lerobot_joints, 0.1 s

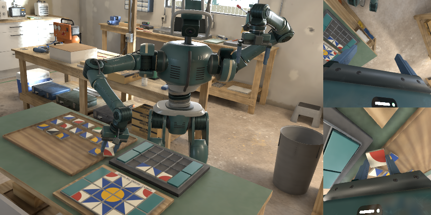R joints 91 50 -114 89 -94 88 22, 443 -364 44, -23 -29 -93, 31 -93 21, 47. L joints 157 47 -119 99 -45 106 -132, 349 242 458, 1 0 -100, 0 100 0, 110. Torso joints 427. Base. Camera 1681 -238 750, -93 7 -37, 5 100 7
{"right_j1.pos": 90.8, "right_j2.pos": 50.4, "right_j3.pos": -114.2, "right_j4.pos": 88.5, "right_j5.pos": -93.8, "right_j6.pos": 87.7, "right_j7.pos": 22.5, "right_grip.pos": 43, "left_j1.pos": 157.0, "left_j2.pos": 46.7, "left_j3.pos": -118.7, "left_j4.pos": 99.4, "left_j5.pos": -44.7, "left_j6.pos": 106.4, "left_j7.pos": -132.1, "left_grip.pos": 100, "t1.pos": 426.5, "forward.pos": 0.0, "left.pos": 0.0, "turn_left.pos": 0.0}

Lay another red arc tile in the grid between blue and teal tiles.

{"right_j1.pos": 92.8, "right_j2.pos": 49.7, "right_j3.pos": -112.9, "right_j4.pos": 88.9, "right_j5.pos": -92.2, "right_j6.pos": 90.6, "right_j7.pos": 23.0, "right_grip.pos": 27, "left_j1.pos": 156.9, "left_j2.pos": 46.7, "left_j3.pos": -118.8, "left_j4.pos": 99.4, "left_j5.pos": -44.7, "left_j6.pos": 106.4, "left_j7.pos": -132.1, "left_grip.pos": 100, "t1.pos": 426.5, "forward.pos": 0.0, "left.pos": 0.0, "turn_left.pos": 0.0}
